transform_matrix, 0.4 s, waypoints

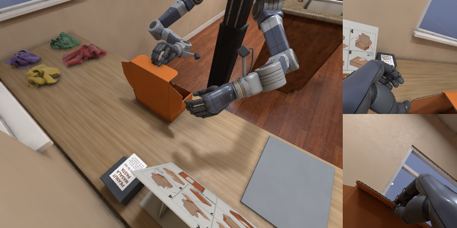R 624 11 253, 95 11 -30, 30 5 95, 0, tips 15 39 124, 21 51 126, 4 52 123, -13 50 123, -27 49 109. L 691 235 246, 7 -83 -56, -100 -8 0, 37, tips 15 -21 125, 21 -72 125, 4 -72 125, -12 -73 122, -27 -75 109. Base. Camera 1012 433 638, -45 -42 -79, -66 75 -2
right matrix: -0.119 0.300 0.946 0.624 0.993 0.047 0.110 0.011 -0.011 0.953 -0.304 0.253; gripper: 0.000; thumb: 0.015 0.039 0.124; index: 0.021 0.051 0.126; middle: 0.004 0.052 0.123; ring: -0.013 0.050 0.123; little: -0.027 0.049 0.109
left matrix: 0.039 -0.997 0.067 0.691 -0.558 -0.077 -0.826 0.235 0.829 -0.005 -0.560 0.246; gripper: 0.037; thumb: 0.015 -0.021 0.125; index: 0.021 -0.072 0.125; middle: 0.004 -0.072 0.125; ring: -0.012 -0.073 0.122; little: -0.027 -0.075 0.109
base: 0.000 0.000 0.000

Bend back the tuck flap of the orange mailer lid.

right matrix: -0.114 0.090 0.989 0.635 0.994 0.007 0.113 0.010 0.003 0.996 -0.090 0.221; thumb: 0.021 0.081 0.099; index: 0.019 0.026 0.113; middle: 0.005 0.043 0.119; ring: -0.011 0.042 0.119; little: -0.026 0.049 0.109
left matrix: 0.040 -0.997 0.066 0.692 -0.558 -0.077 -0.826 0.235 0.829 -0.004 -0.560 0.246; gripper: 0.036; index: 0.021 -0.073 0.125; ring: -0.013 -0.074 0.122
